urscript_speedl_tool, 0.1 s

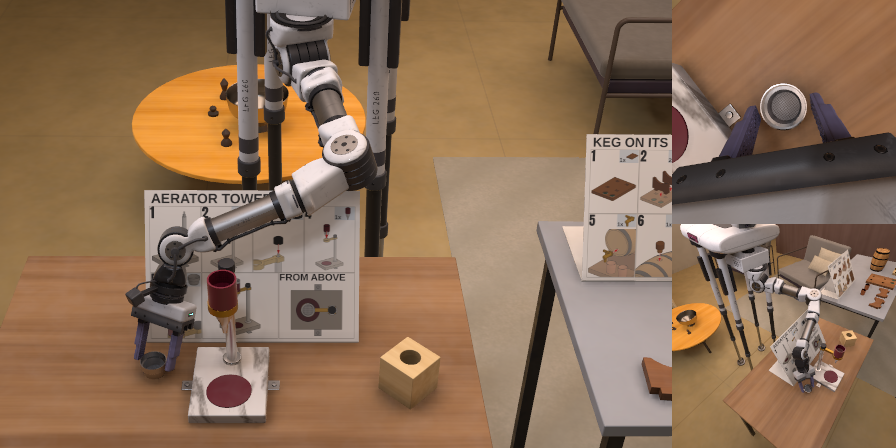R -319 1283 1327, -20 89 -41, -91 0 42, 59. Base. Camera 1314, 1 59 81, 100 -2 0

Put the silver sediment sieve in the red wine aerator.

speedl(in_tool([0.000, 0.000, 0.000, 0.00, 0.00, 0.00]), a=5)
rq_move(194)
set_base([0.000, 0.000, 0.00])
